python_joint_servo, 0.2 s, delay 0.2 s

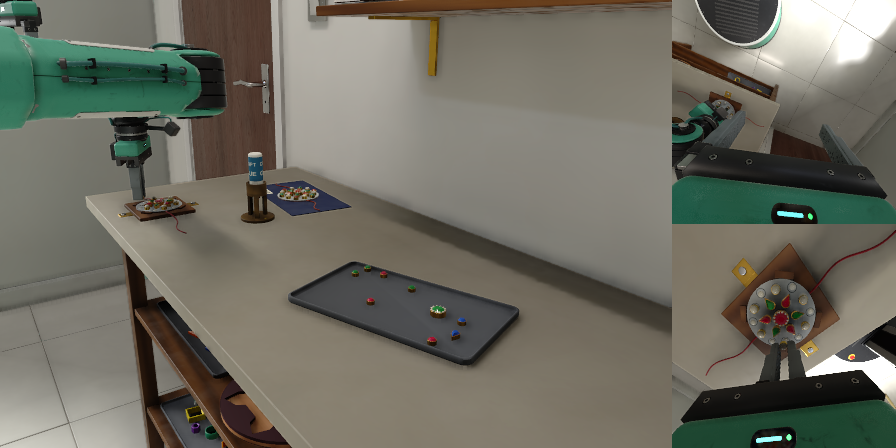R joints 85 -8 -97 72 -93 83 125, 546 188 838, 0 -1 -100, -69 -72 0, 11. L joints 152 72 -129 120 115 -100 44, 427 391 1112, 0 0 -100, 0 100 0, 110. Torso joints 574. Base. Camera -57 -948 1174, 70 64 -32, 67 -74 0
right.servo_j([1.485, -0.147, -1.694, 1.251, -1.625, 1.441, 2.174])
right.gripper.move(0.011)
left.servo_j([2.654, 1.254, -2.258, 2.087, 2.001, -1.741, 0.760])
left.gripper.move(0.110)
torso.move(0.574)
base.move(0.000, 0.000, 0.000)

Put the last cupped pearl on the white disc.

right.servo_j([1.485, -0.141, -1.695, 1.257, -1.624, 1.441, 2.175])
right.gripper.move(0.009)
